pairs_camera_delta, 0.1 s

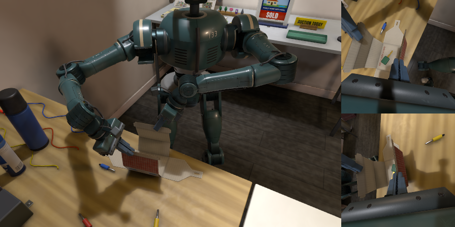R -138 129 750, 56 58 59, -23 79 -56, 2. L -49 50 836, -51 68 53, 25 -48 84, 2. Base. Camera 1552, -3 -75 -67

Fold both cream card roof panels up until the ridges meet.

R: position x=+1 y=-7 z=+14 rotation rx=+7.1 ry=+0.2 rz=-2.1 grip=-2 | L: position x=-1 y=+12 z=-8 rotation rx=-6.9 ry=-1.7 rz=+0.7 grip=-2 | base forward=+0 left=+0 turn_left=+0.0
